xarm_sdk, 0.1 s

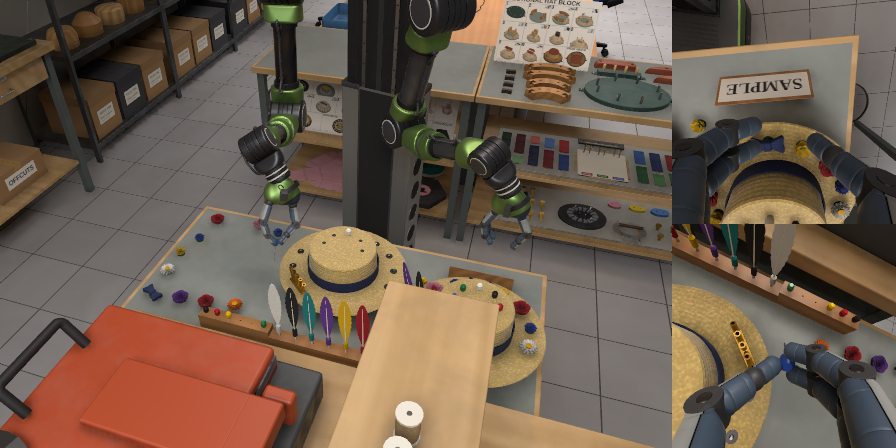R 483 5 188, 53 17 -83, 61 -76 24, 2, tips 0 -11 144, 12 9 146, -12 9 146. L 191 488 171, 0 0 -100, -3 100 0, 40, tips 0 29 146, 12 -28 146, -12 -28 146. Base. Camera 1324 677 1086, -67 -40 -62, -51 86 -1
right.set_servo_cartesian([482.6, 5.0, 187.9, 163.8, -30.4, 47.1])
right.set_gripper_position(15)
right.move_thumb(0.0, -10.7, 144.3)
right.move_index(11.5, 8.6, 146.2)
right.move_middle(-11.5, 8.6, 146.0)
left.set_servo_cartesian([190.7, 487.8, 170.7, 179.9, 0.1, -178.2])
left.set_gripper_position(267)
left.move_thumb(0.0, 28.9, 145.6)
left.move_index(11.5, -27.6, 146.3)
left.move_middle(-11.5, -27.8, 146.4)
base.move(0.0, 0.0, 0.0)

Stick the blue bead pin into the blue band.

right.set_servo_cartesian([428.5, 43.3, 202.8, 174.9, -16.7, 29.9])
right.set_gripper_position(0)
right.move_thumb(0.0, -5.1, 141.7)
right.move_index(11.5, 3.9, 144.2)
right.move_middle(-11.5, 4.2, 144.2)
left.set_servo_cartesian([190.8, 488.1, 170.6, 180.0, 0.1, -178.2])
left.set_gripper_position(266)
left.move_thumb(0.0, 28.7, 145.8)
left.move_index(11.5, -28.0, 146.4)
left.move_middle(-11.5, -28.2, 146.5)
base.move(0.1, 0.0, 0.0)
